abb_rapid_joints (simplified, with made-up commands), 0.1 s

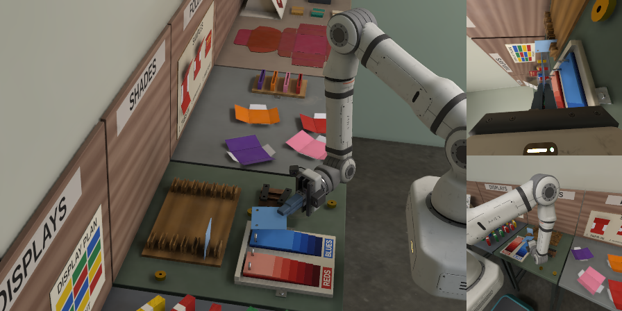R joints 38 64 125 88 80 78, 463 -40 85, 56 81 -17, -7 -17 -98, 2. Torso joints 603. Base. Camera 413 1366 1067, 11 -85 -51, -99 -16 5
MoveAbsJ [38.4,63.9,125.3,88.1,79.6,78.4], v10, fine, tool0;
g_MoveTo 1.8;
Set_torso [602.7];
Set_base [0.0,0.0,0.0];

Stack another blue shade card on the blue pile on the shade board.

MoveAbsJ [38.4,65.4,127.2,92.5,80.4,81.2], v200, fine, tool0;
g_MoveTo 0.0;
Set_base [0.1,0.0,0.0];
